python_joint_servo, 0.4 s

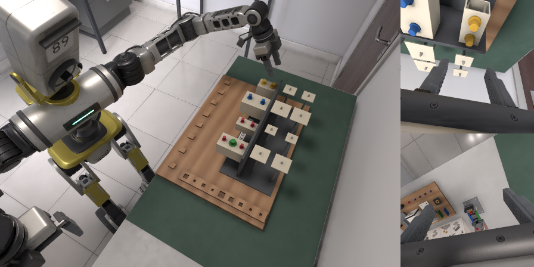R joints 149 37 -124 81 -47 104 -145, 420 -240 370, 0 0 -100, 0 100 0, 110. L joints 98 94 -70 85 84 -87 3, 398 611 245, 49 13 -86, -24 97 2, 59. Torso joints 385. Base. Camera 671 -102 877, -37 41 -83, 74 67 0
right.servo_j([2.604, 0.642, -2.164, 1.410, -0.825, 1.822, -2.527])
right.gripper.move(0.110)
left.servo_j([1.712, 1.642, -1.229, 1.488, 1.467, -1.519, 0.054])
left.gripper.move(0.059)
torso.move(0.385)
base.move(0.000, 0.000, 0.000)

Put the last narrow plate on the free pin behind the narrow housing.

right.servo_j([2.605, 0.638, -2.163, 1.401, -0.824, 1.827, -2.529])
left.servo_j([1.822, 1.788, -1.206, 1.660, 1.509, -1.657, 0.071])
torso.move(0.382)
